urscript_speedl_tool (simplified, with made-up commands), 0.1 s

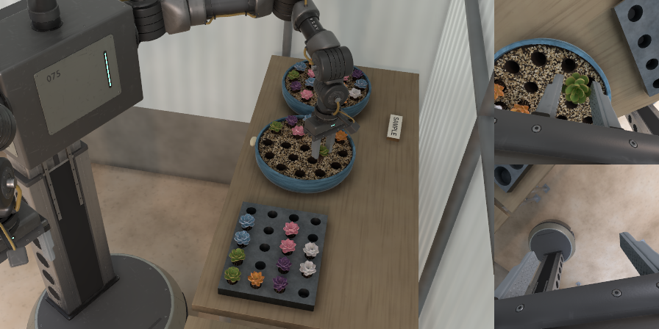R -352 804 588, 0 100 0, -64 0 -77, 110. L 226 1127 1255, 0 100 0, -84 -1 -55, 36. Base. Camera 1289, 1 69 73, 100 -2 0

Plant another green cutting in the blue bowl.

right: speedl(in_tool([0.000, 0.000, 0.000, 0.00, 0.00, 0.00]), a=5)
right: rq_move(0)
left: speedl(in_tool([-0.064, -0.212, 0.009, 0.00, 0.00, 0.00]), a=5)
left: rq_move(175)
set_base([0.000, 0.000, 0.00])
